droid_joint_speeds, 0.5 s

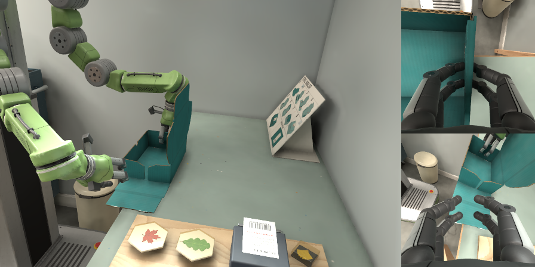R joints 36 -25 75 32 98 -136 -1, 412 -223 920, 11 79 -61, 91 16 37, 22, tips 18 -19 146, 18 19 146, -18 18 146, -18 -19 146. L joints -7 -6 44 58 45 -130 -37, 469 159 854, -12 5 -99, 1 100 5, 4, tips 18 8 144, 18 -11 143, -18 -11 141, -18 7 142. Torso joints 796. Base. Camera 727 -888 1381, -11 91 -41, 99 15 7

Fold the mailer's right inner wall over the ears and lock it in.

[0.35, -0.02, -0.12, -0.16, 0.14, 0.14, 0.12, 0.83, 0.000, 0.000, 0.000, 0.000, 0.000, 0.000, 0.000, 0.000, 0.000, 0.000, 0.000, 0.000, 0.00, 0.00, 0.00, 0.00, 0.00, 0.00, 0.00, 1.00, 0.000, 0.000, 0.000, 0.000, 0.000, 0.000, 0.000, 0.000, 0.000, 0.000, 0.000, 0.000, 0.000, 0.000, 0.000, 0.000]
